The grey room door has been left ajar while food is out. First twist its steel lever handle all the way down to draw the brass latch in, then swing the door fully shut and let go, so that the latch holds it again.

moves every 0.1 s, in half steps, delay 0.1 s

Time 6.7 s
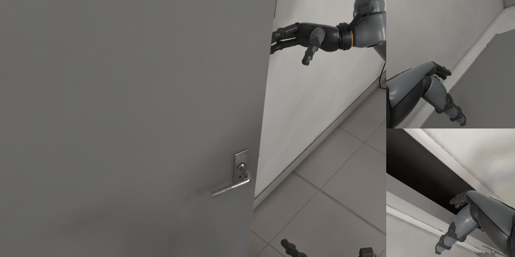C550 R549718489428504431432513572096t517487622i529606624m506607625r482607621e626767569 L534771382424502565563529572096t517513622i529394624m506393625r482393621e658824344

hold
Rt507504501i500503499m500501500
Rt537526501i501512494m500509498r500504499
Rt558556488i503527483m500525493r499513495
Rt552582468i504532476m500533487r497528485
Rt513589454i503524481m500530484r497530480
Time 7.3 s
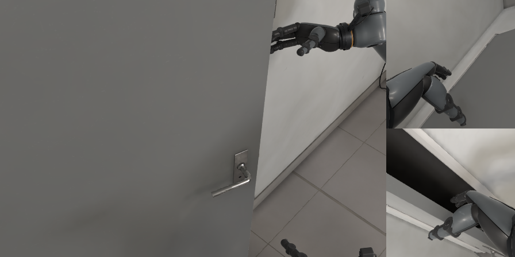C550 R549718489428504431432513572091t552510623i530616619m506617623r482612620e626767569 L534771382424502565563529572096t517513622i529394624m506393625r482393621e658824344

Rt484566462m500521484
Rt481532481i501506494m500510492r499509492
Rt490509496i500502498m500503497
Rt497501500i498484508m500488508r500496504
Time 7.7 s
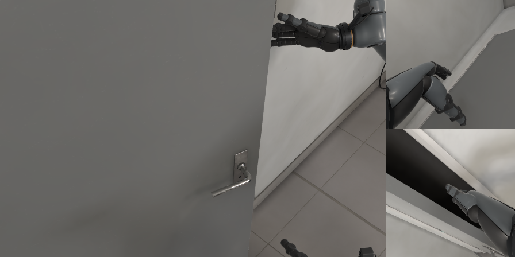C550 R549718489428504431432513572029t566599576i533638602m506650604r478641600e626767569 L534771382424502565563529572096t517513622i529394624m506393625r482393621e658824344

Rt501498502i496459511m500464515r502477513
Rt502497503i495449503m500448508r504454512
Rt503496503i497461494m500454500r505450503
Rm500469492r503463494
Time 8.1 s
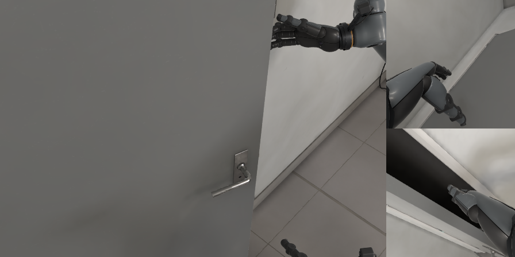C550 R549718489428504431432513572000t565598577i529600612m506615619r481618613e626767569 L534771382424502565563529572096t517513622i529394624m506393625r482393621e658824344

Ri499493496
Rr501493497
Rr500497498
R505506496504502499500
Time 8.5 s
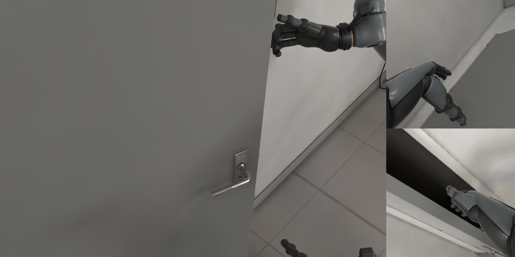C550 R549718489428504431432513572000t566595579i527581605m506585611r484581607e626767569 L534771382424502565563529572096t517513622i529394624m506393625r482393621e658824344

R514514490512504497500
R521524479519504495500
R525532472526506495500
R528538467529508494500
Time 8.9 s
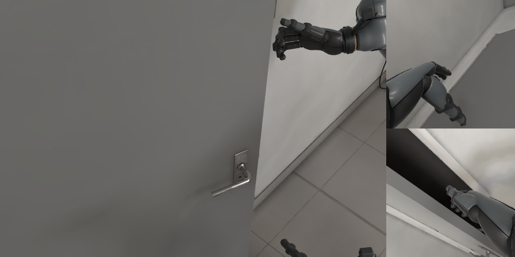C550 R551721487427511433433508574000t566595579i527581605m506585611r484579606e628764569 L534771382424502565563529572096t517513622i529394624m506393625r482393621e658824344

R527544461533508491500
R521542465531510491500e507414488
R513536471525508493500e459464480
R509534473523506493500e425498478
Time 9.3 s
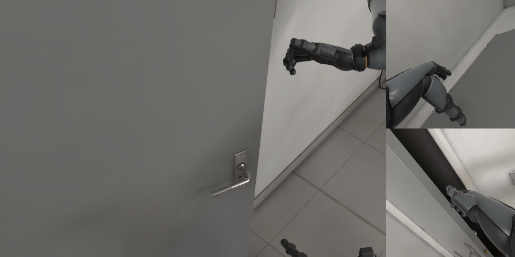C550 R556731480423529443439494579000t566595579i527581605m506584611r484579606e631747568 L534771382424502565563529572096t517513622i529394624m506393625r482393621e658824344

R503540468527506492500e406498462
R501544460531508493500e394494449
R499548452533510493500e397482438
R495550452533510491500e416466432
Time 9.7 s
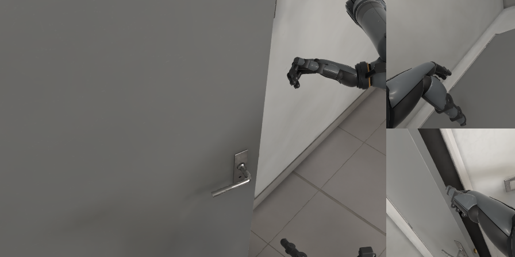C550 R558739475422541452442483580000t566595579i527581605m506584611r484579606e612746560 L534771383424502565563529572096t517513622i529394624m506393625r482393621e658824344

R487550454535510490500e432456430
R482550459535508490500e453442428
R479552462533508491500e471426425
R475552463533510493500e477422419
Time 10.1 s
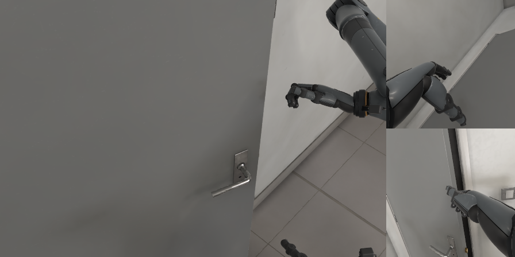C550 R555752464423557473447465577000t566595579i527581605m506584611r484579606e597736545 L534771382424502565563529573096t517513622i529394624m506393625r482393621e658824344

R472550466535510492500e480434414
R468550467535510490500e480450414
R465550470533510491500e481462412
R462550475533510491500e485470411
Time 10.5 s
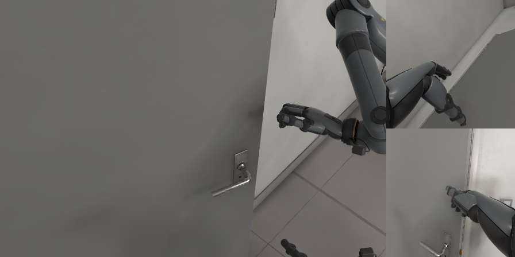C550 R549763457425566495450449570000t566595579i527581605m506584611r484579606e592722526 L534771382424502565563529572096t517513622i529394624m506393625r482393621e658824344

R461550478533510491500e489474410
R461552478533508491500e493480408
R461552480533508491500e497488407
R460550484533510491500e501494406
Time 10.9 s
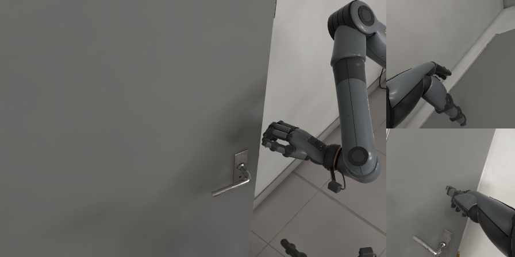C550 R540774452430569517451436559000t566595579i527581605m506584611r484579606e589716506 L534771382424502565563529572096t517513622i529394624m506393625r482393621e658824344

R457550487533510493500e503502406
R456552490533508493500e503512406
R456552492533508491500e504520410
R457552495533508491500e502532418
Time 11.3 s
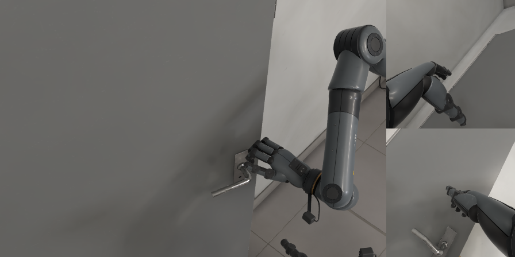C550 R531786450436566540451425545000t566595579i527581605m506584611r484579606e590717485 L534771382424502565563529572096t517513622i529394623m506393625r482393621e658824344

R460548499529508492500
R465546500527508492500
R469540502523506493500
R478530502517504495500
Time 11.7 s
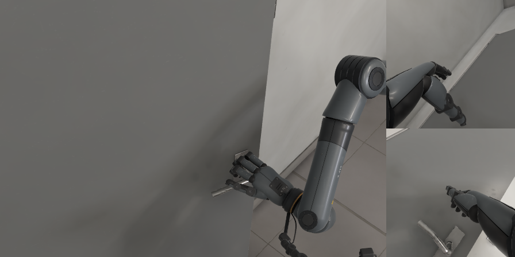C550 R522796450443558559449420530000t566595579i527581605m506584611r484579606e589726471 L534771382424502565563529572096t517513622i529394624m506393625r482393621e658824344

R488516501510502497500
R496506501
hold
hold
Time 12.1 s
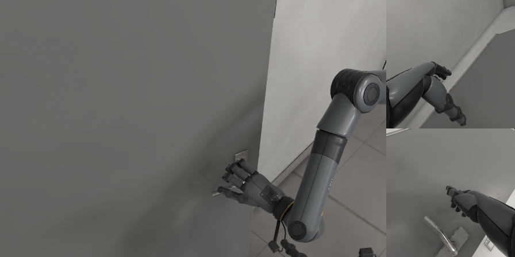C550 R519800450446554565448418524000t566595579i527581605m506584611r484579606e587731468 L534771382424502565563529572096t517513622i529394624m506393625r482393621e658824344

R491508513
R483516528
R481526536
R482532538
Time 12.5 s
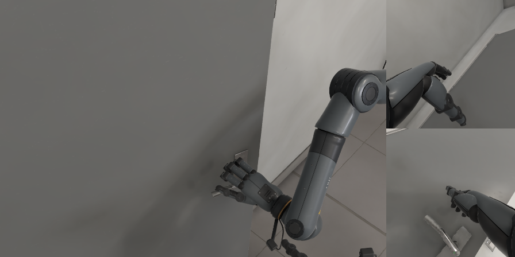C550 R518801452446554564448418524000t566595579i527581605m506584611r484579606e586732469 L534771382424502565563529572096t517513622i529394624m506393625r482393621e658824344

R487540529
R493546519
R496548507
R497546503
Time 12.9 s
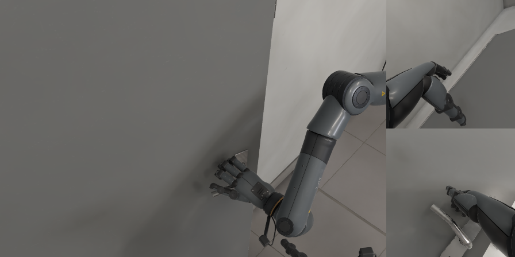C550 R514810460446554564447419524000t566595579i527581605m506584611r484579606e584737471 L534771382424502565563529572096t517513622i529394624m506393625r482393621e658824344

R501540502
R502528501
R502516499
hold
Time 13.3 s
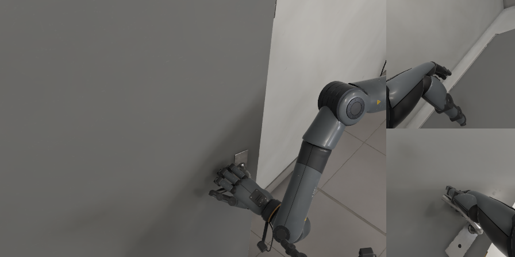C550 R514818460446554565448418524000t566595579i527581605m506584611r484579606e582744469 L534771382424502565563529572096t517513622i529394624m506393625r482393621e658824344

hold
hold
hold
R499500504502500499500i499492497m500492496r501492496
R498502507503500497500i499487493m500486493r501486492e494504514
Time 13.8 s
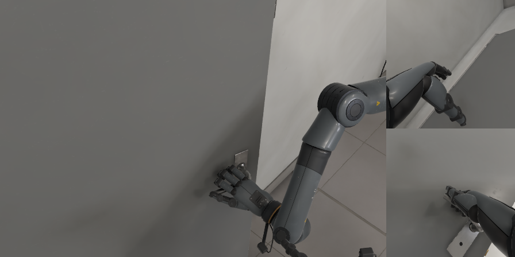C550 R514819460446554565447418524000t566595579i527580604m506584611r484579606e582745469 L534771382424502565563529572096t517513622i529394624m506393625r482393621e658824344

R496506509i499488493m500486492r501487492e489508522
R497506511501500498500i499489492m500487491r501488491e491506519
R497506511501500498500i499491491m500489490r501490490
R497506511503500495500i499492491m500490490r501491490
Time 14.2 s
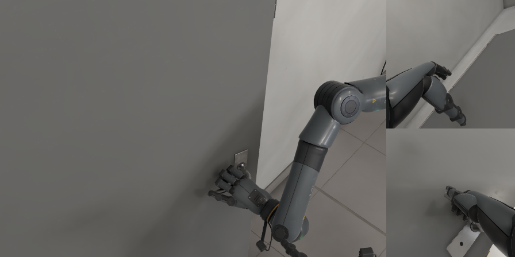C550 R513820462447554566446419523000t567595579i526565595m506567600r486562595e580746472 L534771382424502565563529572096t517513622i529394624m506393625r482393621e658823344

R497510511504500491500i500493490m500492489r500493489
R501512510506500484500i500494490m500493489r500494489
R507514509512500476500i500497495m500493489r500494489
R510516507517500470500i500501503m500493488r500493489e496498516
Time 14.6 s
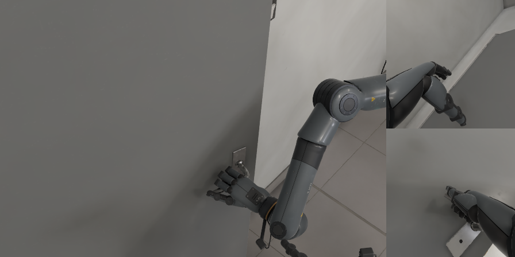C550 R513822464452556568439423520000t566596579i526556583m506556586r486553581e580746474 L534771382424502565563529572096t517513622i529394624m506393625r482393621e658824344

R514516506517500466500m500494488r500499499e492502523
R516514506517500466500i500500499m500500499r500500499e494498523
R515512508517502466500i500499499m500500499r500500499e497498511
R515512510517502464500i500499498m500500499r500500499
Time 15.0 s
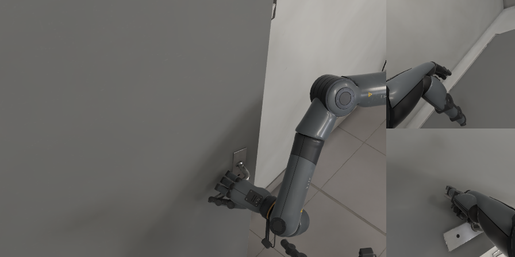C550 R516826466465557575422439510000t566596579i526557585m506550577r486550577e579745478 L534771382424502565563529572096t517513622i529394623m506393625r482393621e658824344

R517510510517502464500i500499498m500500498r500500498
R517510510517502466500i500498497m500500498r500499498
R517506510516500468500i500498497m500500498
R517504508515500471500i500498497m500499497r500499497
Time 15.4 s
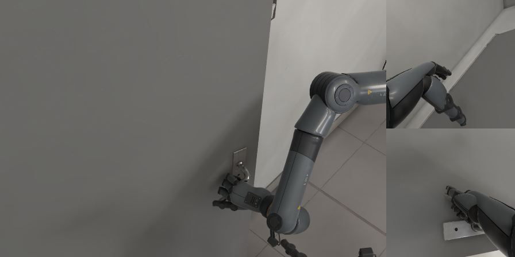C550 R520828468479554582409459504000t566596579i525556582m506550576r486549577e579744479 L534771382424502565563529572096t517513622i529394623m506393625r482393621e658824343

R517504508514502475500
R517508510511502478500i500499497m500500496r500500496
R517508510510502485500m500500496
R517510510509502489500i500499497r500500495
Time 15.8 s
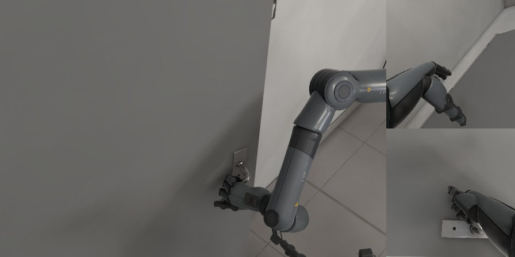C550 R521828468485552584404471501000t562599577i526556580m506548576r487547578e579743481 L534771382424502565563529573096t517513622i529394624m506393625r482393621e658824344

Rm500500495
Ri500499497
R516508514
R512510521512500490500
R505510534512498490500i500499497m500500495
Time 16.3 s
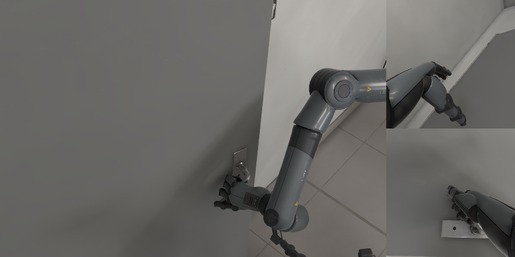C550 R521828468485553584404471502000t562599577i526556579m506547575r487547578e579742481 L534771382424502565563529572096t517513622i529394624m506393625r482393621e658824344

R498510552510496491500
R489510570510494491500r500500495
R480510585512492490500
R472510593512488490500m500500496
